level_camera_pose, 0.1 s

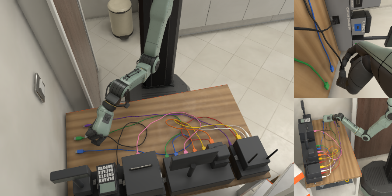R -275 1035 469, -72 68 -14, 10 -9 -99, 3, tips 23 40 128, 28 70 131, 8 54 76, -13 51 68. Base. Camera 1108, -1 84 55, 100 2 0
R431759367428568486510491401003t500500500i500500500m500500500r500500500 B500500500

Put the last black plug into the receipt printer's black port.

R435754367431568476525491404000t502515493i500486492
